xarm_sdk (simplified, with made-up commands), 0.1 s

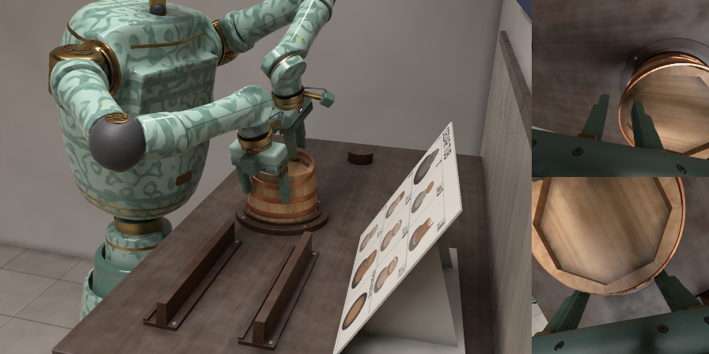R 425 -59 80, 0 31 -95, 100 0 0, 85. L 425 71 142, -1 35 -94, 1 -94 -35, 30. Base. Camera 1056 -1100 586, -48 80 -36, 85 52 2
right.set_servo_cartesian([424.7, -59.0, 80.2, 179.8, -18.0, 89.9])
right.set_gripper_position(655)
left.set_servo_cartesian([425.0, 70.6, 142.1, -159.7, 0.2, 0.5])
left.set_gripper_position(235)
base.move(0.0, 0.0, 0.0)

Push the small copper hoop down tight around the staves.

right.set_servo_cartesian([424.7, -58.2, 77.6, 179.6, -17.8, 90.0])
right.set_gripper_position(653)
left.set_servo_cartesian([425.0, 71.4, 141.5, -159.8, 0.2, 0.5])
left.set_gripper_position(3)
